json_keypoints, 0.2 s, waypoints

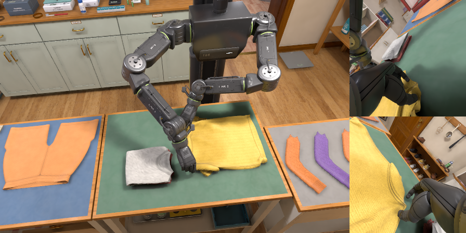R 629 -216 818, 3 1 -100, 93 38 3, 21, tips 13 16 104, 12 63 105, 5 36 62, -8 34 55, -18 33 50. L 405 -209 819, 3 -2 -100, -77 64 -4, 21, tips 12 -16 105, 13 -63 105, 5 -36 62, -9 -34 56, -18 -33 50. Base. Camera 1080 -286 1695, -64 3 -77, 9 99 -4
{"right": {"points": [625.9, -216.8, 937.9, 610.3, -223.4, 817.4, 647.9, -208.2, 818.5], "thumb": [12.8, 16.4, 104.4], "index": [12.4, 62.7, 105.3], "middle": [5.5, 36.4, 62.3], "ring": [-8.1, 33.7, 55.2], "little": [-17.6, 32.7, 49.9]}, "left": {"points": [401.4, -205.9, 939.0, 388.9, -195.6, 818.4, 420.4, -221.7, 819.9], "thumb": [12.3, -16.0, 104.8], "index": [12.6, -62.8, 105.2], "middle": [5.4, -36.3, 62.3], "ring": [-8.6, -33.9, 55.7], "little": [-18.0, -32.6, 49.9]}, "base": [0.0, 0.0, 0.000]}

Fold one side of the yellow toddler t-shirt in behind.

{"right": {"points": [628.8, -214.2, 974.8, 611.3, -221.4, 854.6, 648.7, -206.2, 855.0], "thumb": [12.8, 16.5, 104.4], "index": [12.1, 62.7, 104.7], "middle": [5.5, 36.5, 62.5], "ring": [-8.1, 33.7, 54.5], "little": [-17.4, 32.6, 50.2]}, "left": {"points": [403.9, -205.2, 976.2, 389.0, -192.0, 856.1, 420.6, -218.7, 856.4], "index": [12.0, -62.2, 105.6], "middle": [5.3, -36.7, 62.0], "ring": [-8.6, -34.0, 55.9], "little": [-17.3, -32.7, 49.1]}, "base": [0.0, -0.1, 0.000]}
